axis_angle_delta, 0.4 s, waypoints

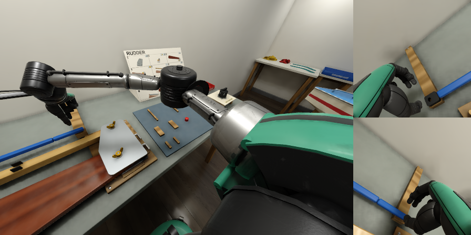R 635 7 102, -1 -1 -100, 100 0 -1, 25, tips 15 28 124, 24 68 125, 6 68 125, -10 40 66, -22 39 59. L 656 491 92, 0 0 -100, -100 1 0, 37, tips 15 -21 124, 23 -73 125, 6 -73 125, -10 -40 66, -21 -39 60. Base. Head -42 35. Camera 122 -59 440, 52 -55 -65, -67 -74 9

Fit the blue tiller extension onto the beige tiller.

right position: 1.1 0.0 -0.8; rotation: 0.30 -0.61 -0.74 0.3; gripper: 2.9; thumb: 0.0 -0.3 0.0; index: 0.0 0.1 0.0; middle: 0.0 0.1 0.0; ring: 0.0 0.0 0.1; little: 0.0 0.0 0.1
left position: 0.0 0.0 0.0; rotation: -0.01 -0.54 0.84 0.1; gripper: 3.7; thumb: 0.0 0.0 0.0; index: 0.0 0.1 0.0; middle: 0.0 0.0 0.0; ring: 0.0 0.0 0.0; little: 0.1 0.0 0.0
base: 0.0 0.0 0.0
